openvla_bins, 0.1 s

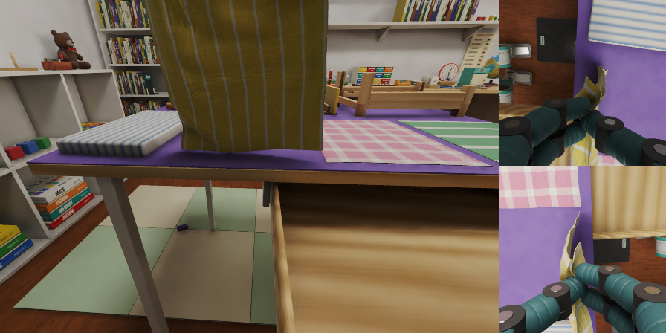R 64 -242 226, 1 90 43, -6 43 -90, 0, tips 0 -6 145, 12 2 146, -12 6 147. L -118 -243 234, 0 91 42, 4 -42 91, 0, tips 0 7 145, 12 -2 146, -12 -4 147. Base. Head 3 26. Camera 921, 0 -90 -43

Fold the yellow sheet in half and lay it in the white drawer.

127 128 120 128 128 128 0 128 128 128 128 128 128 128 128 128 127 128 120 128 128 128 0 128 128 128 128 128 128 128 128 128 128 128 128 128 128
